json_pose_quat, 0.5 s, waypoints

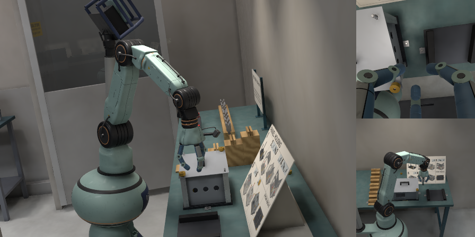R 313 -325 1050, 0 0 -100, -61 -80 0, 40, tips 0 -28 147, 25 14 147, -25 14 147. Base. Camera 393 -1930 1636, -7 97 -24, 99 4 -13
{"arm": {"position": [0.313, -0.325, 1.050], "rotation": [0.002, -0.947, 0.320, 0.000], "gripper": 0.040, "thumb": [0.000, -0.028, 0.147], "index": [0.025, 0.014, 0.147], "middle": [-0.025, 0.014, 0.147]}, "base": [0.000, 0.000, 0.000]}

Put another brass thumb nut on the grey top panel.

{"arm": {"position": [0.331, -0.296, 1.087], "rotation": [-0.007, -0.974, 0.224, -0.034], "index": [0.024, 0.015, 0.147], "middle": [-0.024, 0.014, 0.147]}}
